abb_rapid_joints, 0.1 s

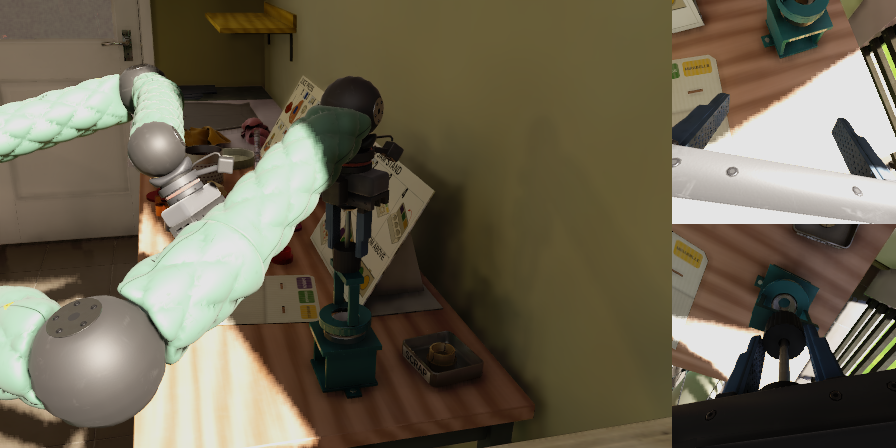R joints 100 54 -81 95 -83 107 -167, 796 -370 231, 1 0 -100, 50 -87 0, 42. L joints 103 14 -88 113 -107 73 65, 641 -242 173, 43 -35 -83, -64 -77 -1, 107. Torso joints 477. Camera 407 -1232 637, 37 86 -37, 92 -38 3
T_ROB_R: MoveAbsJ [100.5,54.4,-80.5,95.3,-82.7,106.7,-167.2], vmax, fine, tool0;
T_ROB_R: g_MoveTo 41.8;
T_ROB_L: MoveAbsJ [103.4,13.6,-88.5,113.4,-107.3,73.2,64.9], vmax, fine, tool0;
T_ROB_L: g_MoveTo 107.5;
Set_torso [477.4];

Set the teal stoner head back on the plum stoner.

T_ROB_R: MoveAbsJ [100.1,54.6,-80.9,95.7,-82.9,106.0,-167.2], vmax, fine, tool0;
T_ROB_R: g_MoveTo 31.8;
T_ROB_L: MoveAbsJ [103.4,13.7,-88.5,113.4,-107.3,73.2,64.9], vmax, fine, tool0;
